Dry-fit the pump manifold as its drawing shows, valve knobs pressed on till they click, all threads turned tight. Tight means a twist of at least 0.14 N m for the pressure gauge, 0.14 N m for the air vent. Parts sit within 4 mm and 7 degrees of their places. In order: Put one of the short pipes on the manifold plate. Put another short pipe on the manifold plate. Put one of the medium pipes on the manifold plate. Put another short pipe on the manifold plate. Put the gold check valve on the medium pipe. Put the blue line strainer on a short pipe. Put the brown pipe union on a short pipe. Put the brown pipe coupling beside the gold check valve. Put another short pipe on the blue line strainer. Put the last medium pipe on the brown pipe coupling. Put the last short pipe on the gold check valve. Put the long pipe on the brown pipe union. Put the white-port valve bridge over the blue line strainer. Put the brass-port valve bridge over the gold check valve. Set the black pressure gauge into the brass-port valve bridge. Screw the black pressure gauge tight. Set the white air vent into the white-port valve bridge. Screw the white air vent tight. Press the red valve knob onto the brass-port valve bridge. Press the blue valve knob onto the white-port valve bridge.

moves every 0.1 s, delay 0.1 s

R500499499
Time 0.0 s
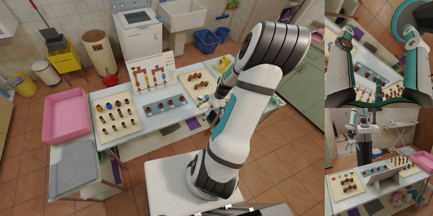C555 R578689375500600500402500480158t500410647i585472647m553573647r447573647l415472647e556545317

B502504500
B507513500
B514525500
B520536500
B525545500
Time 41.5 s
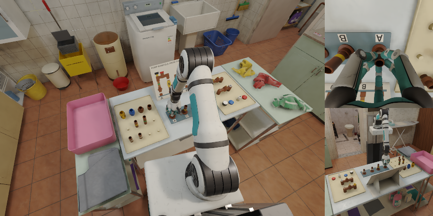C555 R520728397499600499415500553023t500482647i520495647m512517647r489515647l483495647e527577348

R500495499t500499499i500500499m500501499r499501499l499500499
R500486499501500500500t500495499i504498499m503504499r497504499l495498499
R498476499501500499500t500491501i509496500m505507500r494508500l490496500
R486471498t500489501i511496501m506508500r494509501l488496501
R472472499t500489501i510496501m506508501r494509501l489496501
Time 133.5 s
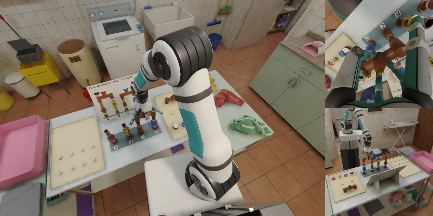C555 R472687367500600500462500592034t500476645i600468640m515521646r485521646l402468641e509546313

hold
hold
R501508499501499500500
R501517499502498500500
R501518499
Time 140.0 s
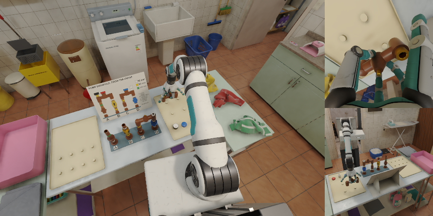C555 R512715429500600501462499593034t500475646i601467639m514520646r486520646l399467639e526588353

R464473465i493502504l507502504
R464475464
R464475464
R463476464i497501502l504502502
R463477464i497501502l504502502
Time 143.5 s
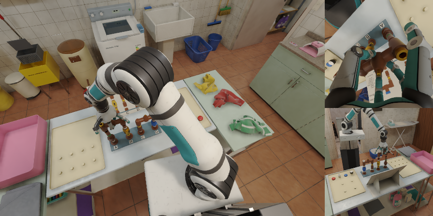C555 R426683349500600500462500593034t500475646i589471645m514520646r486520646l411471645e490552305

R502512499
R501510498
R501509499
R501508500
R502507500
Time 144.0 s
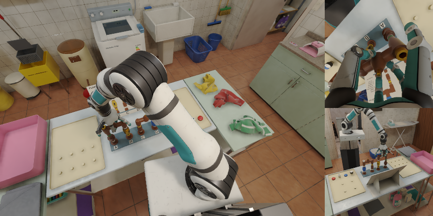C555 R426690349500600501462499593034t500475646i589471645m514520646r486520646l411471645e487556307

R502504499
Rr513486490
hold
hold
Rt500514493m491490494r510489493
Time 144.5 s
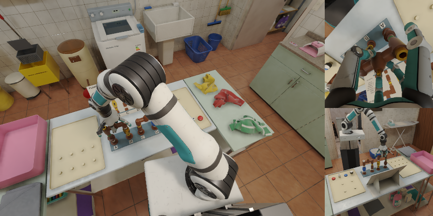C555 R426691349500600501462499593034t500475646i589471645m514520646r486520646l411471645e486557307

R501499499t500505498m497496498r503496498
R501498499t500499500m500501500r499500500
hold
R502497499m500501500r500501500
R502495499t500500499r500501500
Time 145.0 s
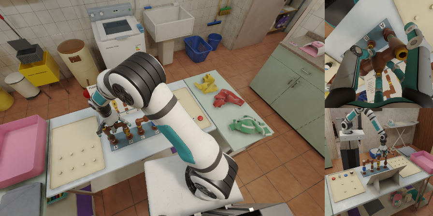C555 R426691349500600501462499593038t500473646i589471645m516522646r484522647l411471645e486556307

R501489500t500497500i502499499m502502500r499503500l498499499
R501482500499500500500t500492500i509497495m505506499r495506499l491497495
R501475499t500490501i516495491m506508500r494507500l487496493
R501471499t500494500i516495490r495506500l483495489
R501474499t500498500i513496490l486495490
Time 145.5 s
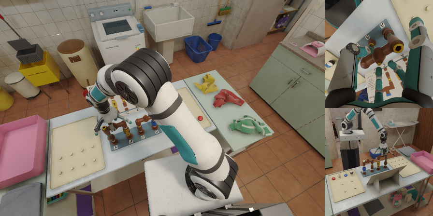C555 R426683349500600500462500593054t500464646i601467639m520528646r480528646l401468640e489553305

R501480499i508497493m501501500l490496492
R501489499i506498495l494498495
hold
Rl498500498
hold
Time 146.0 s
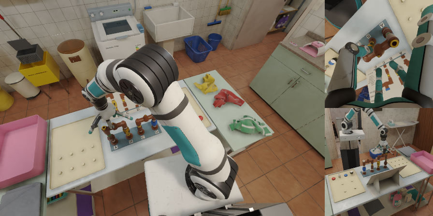C555 R426676349500600500462500593058t500463646i613463629m522530646r478530647l388464630e492550303

Rt500499500
Rt500492503i496501503m504506502r495506502l503501503
Rt500476506i488504510m514520505r485520505l512503510
Rt500460503i480507514m524534503r476533503l521506515
Rt500461498i478507513m526535498r475535498l523507514
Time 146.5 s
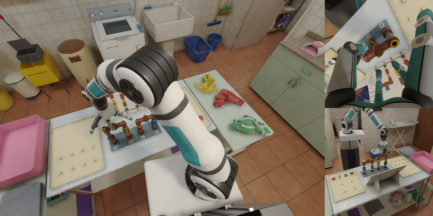C555 R426676349500600500462500593089t500446651i606466635m530542651r469542651l394466635e492550303

Rt500472495m518524495r483524495
Rt500485496i491503504m509512496
hold
Rt500498499
R503498500t500505499i498501500m499499499r500500499l502501500
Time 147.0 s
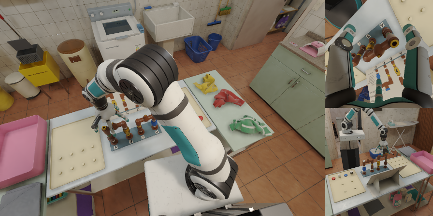C555 R426676349500600500462500593158t500410647i586472647m553572647r448572647l414472646e492550303

R512496502500498500500t500511500i495502500m497496500r502496500l505502500
R523494504500496500500t500512500i492502500m495494500r504494500l508503500
R532493506500491500500t500510500i491503500m495493500r506492500l509503500
R538492508500486500500t500506500i490503500m494492500r506492500l510503500
R542492508500483500500t500505500i490503500m494492500r506492500l510503500
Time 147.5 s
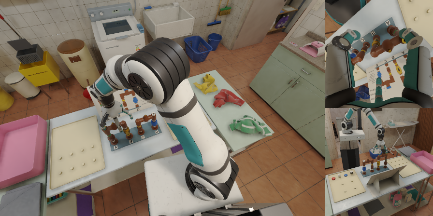C555 R438673352500600500450500587138t500425647i574476647m546563647r454563647l426476647e500545303

R543494509500482500500i490503500m494491500r506492500l510503500
R543498509500481499500t500504500i490503500m494491500r506491500l510504500
R543502509500481499500t500505500i490503500m494491500r506491500l511504500
R543505509501482500500t500507500i489504500m494492500r506491500l511504500
R542507509501482500500t500508500i489504500m493491500r507491500l511503500
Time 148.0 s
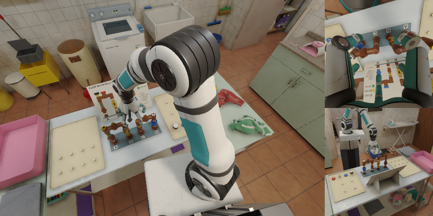C555 R459673357500600500426500567114t500432647i560480647m538551647r462551647l440481647e509541302

R542509509500482499500t500508500i489504500m493491500r507491500l511503500
R542510509500482499500t500508500i489503500m493491500r507491500l511503500
R542511509500482500500t500508500i489503500m493491500r507491500l511504500
R542512508500482500500t500509500i489503500m493491500r507491500l511504500
R541514508501482499500t500509500i495502500m496494500r504494500l505502500
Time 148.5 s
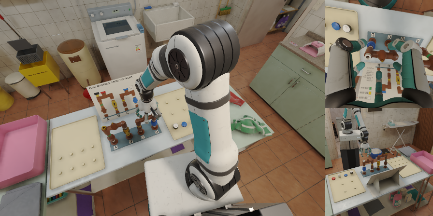C555 R483680362499600499406500535080t500446647i542486647m526537647r474537647l458486647e518539306

R540515509501481499500t500510500i495502500m497495500r503495500l505502500
R540516508500481499500t500511500i496502500m497496500r503496500l504501500
R539518508500482500500t500501499i498501499m499498499r501498499l502501499
R537521508501482500500t500506498i490503497m494491497r506491497l510503497
R536524507501482499500t500502500i499500500m499499500r501499500l501500500
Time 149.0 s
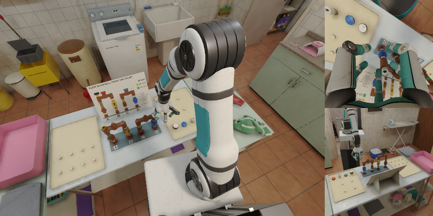C555 R502689367499600500400499504065t500456646i537488646m523531647r477531646l463488646e522541312

R533527507501482499500t500504501
R530529506500482500500t500501501i502499501l498499501
R526533505500482500500t500506498i492503497m495494497r505494497l508503497
R522537504501481499500t500502500i501500500m501501500r499501500l499500500
R518538503501482499500
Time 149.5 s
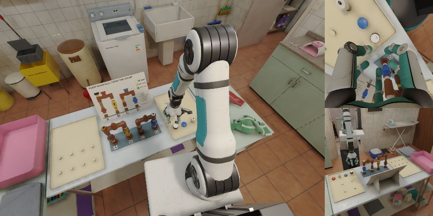C555 R519708371500600500406500466053t500463646i531490645m519527645r481527645l469490645e527552329

R515538502501483500500
R513537501501489500500
R510533501500495500500
R506524500500498500500
R502515500
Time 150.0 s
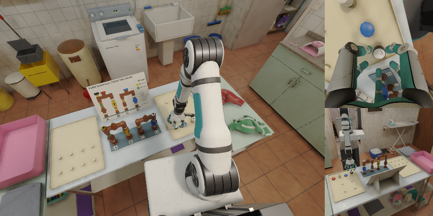C555 R524725372500600500413500450060t500462647i536489646m522530647r478530647l464488646e529564340

R501507499
hold
hold
R499507499t500502500i499500500m499499500r501499500l501500500
R497515498t500505500i496501500m497496500r503496500l504501500
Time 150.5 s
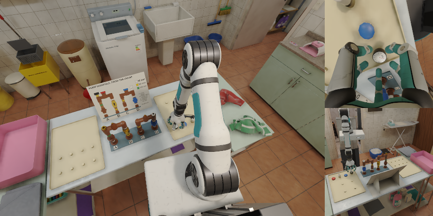C555 R524729372500600500413500450060t500462647i536489646m522530647r478530647l464488646e529568343

R498516498t500505500
R500512499t500505500i496501500m497496500r503496500l504501500
R501506500t500505500i496501500m497496500r503496500l504501500
Rt500505500i496501500m497496500r503496500l504501500
R501499499t500505500i496502500m497496500r503496500l504502500
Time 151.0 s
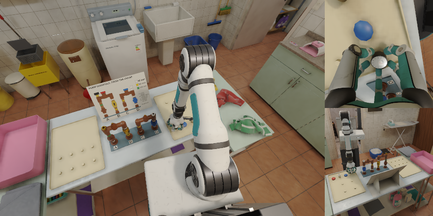C555 R524735372500600500413500450045t500470647i530490646m518525647r482525647l470490646e527574346

Rt500505500i496502500m497496500r503496500l504502500
Rt500505500i496502500m497496500r503496500l504502500
Rt500500499i495501500m500499500r501500500l504501500
Rt500500499i500499500m500500499l504501500
Rt500503499i498500499m498498499r501498499l501500500
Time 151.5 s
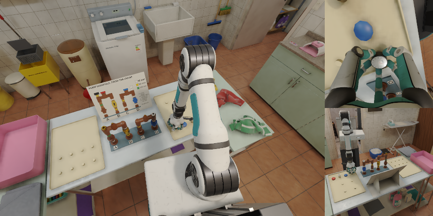C555 R524735372500600500413500450039t500473647i527491647m516523647r484522647l475492647e527574346

R500500499t500509497i490503495m493491495r507491495l508502496
Rt500514494i482506491m488484491r511484491l515505492
Ri483506492l515505492
Rt500513494r510486492
Rm490486492
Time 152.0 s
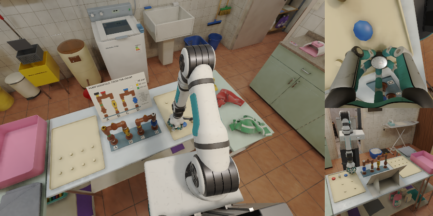C555 R523735371500600500413500450036t500474647i526492646m515521646r485521646l476492646e527574346

hold
R501494500
R501485499
R498473498500498500500
R494462498500494500500
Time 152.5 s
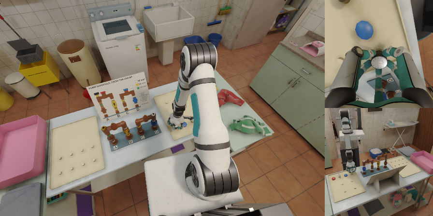C555 R523729371500600500414500449036t500474647i526492646m515521646r484521646l476492646e527569343

R490456497500489500500t500514494i482505492m489484491r512485491l516506492
R488454496500485500500t500516492i480506490m488482489r513483489l518507490
R485454495500482500500t500518492i478507489m487480488r514481488l520507489
R483455495500481500500
R479458494499481500500i478507488r514481488
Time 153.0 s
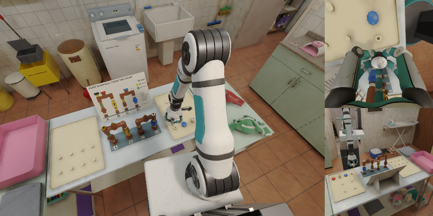C555 R517707370500600501429501430035t500475647i525492646m515521646r485521646l477493646e526553330

R474462492499482500500t500517491m486480488
R469466491500482500500
R465469490500482501500
R463472489499482501500
R461475489499482500500
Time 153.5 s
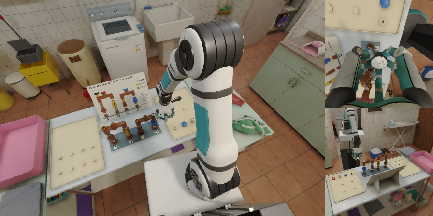C555 R500688366500600501457501410035t500475647i525493646m515521647r485521646l477493646e522542313

R460478489500482500500
R459480489500481501500
R459481488499481501500
R459482488499482500500
R458483488500482500500
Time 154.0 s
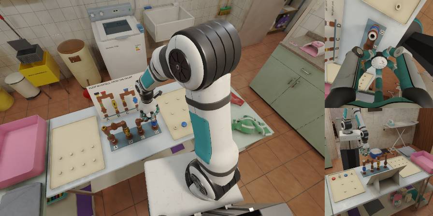C555 R477677360501600500491500400035t500475647i525493646m515521647r485521646l477493646e516539304

R457484488500482501500
R457484488500482501500
R457485488499482501500
R457485488499482501500
R457485488500482501500
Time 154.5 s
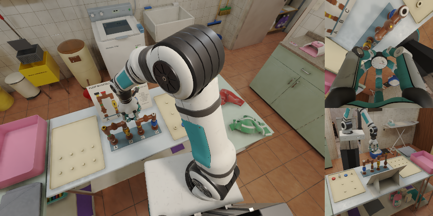C555 R451668353500600500529500404035t500475647i525493646m515521647r485521646l477493646e508540300

R457486487500482501500
R457487487500482500500
R457488488500482500500
R458490488500482501500
R461494489500484501500
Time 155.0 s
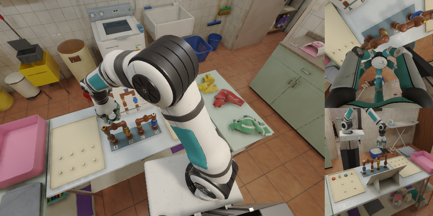C555 R427662347501600500559500420035t500475647i525493646m515521647r485521646l477493646e498544298

R465500490500489501500
R472508492500493500500
R482513494
R492514496
R498511498
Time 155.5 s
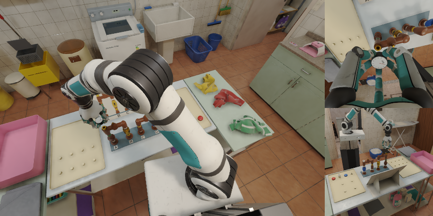C555 R413667344501600500569500427035t500475647i525493646m515521647r485521646l477493646e489551300

R501506499
R502502499500500501500
hold
hold
hold
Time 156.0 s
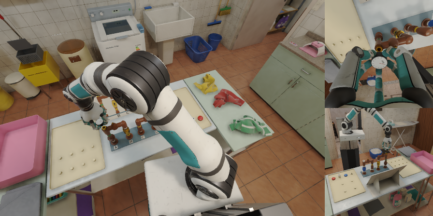C555 R413669343500600500569500427035t500475647i525493646m515521647r485521646l477493646e488551300

hold
Ri477506488m487479488r515481488l520508489
R502498499
hold
hold
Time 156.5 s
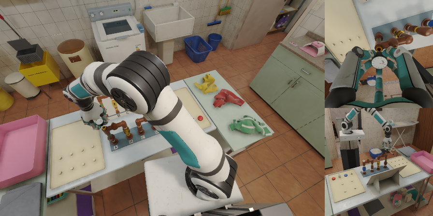C555 R413669343500600500569500427035t500475647i525492646m516521647r485521646l477493646e488551300

hold
R501511500
R501522501
R501521500m485480487r513480488l520506489
R501513499
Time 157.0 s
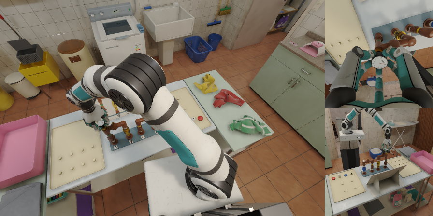C555 R413676344500600500569500427035t500475647i525492646m516521647r485521646l477493646e486554302

R501508499
R501506499
R501503499
hold
hold
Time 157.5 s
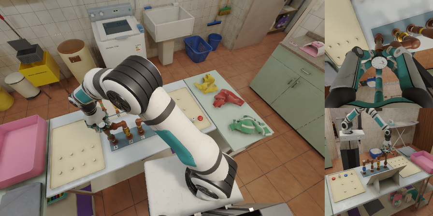C555 R413679344500600500569500427035t500475647i525492646m516521647r485521646l477493646e484555302

R502501499t500513494i483505491m489485491r511485491l515505492
Rt500504499i494502498m496495498r504495498l505502498
R503501499t500499500i500500501m500500501r500500501l499500500
R504502499i501500500m500501500r500501500
Rt500500499m500500499r500500499
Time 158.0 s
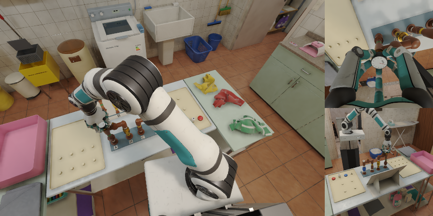C555 R413679344500600501569500427038t500473647i527492647m516522648r484522647l475492646e484555302

Rt500500499i501500499m501501499r500500499l500500499
Rt500497500i503499500m502502500r498502500l498499500
Rt500493500i506497500m504505500r496505500l494498500
Ri505498500m503504500l493497501
Rt500497500i502499500m501502500r498502500
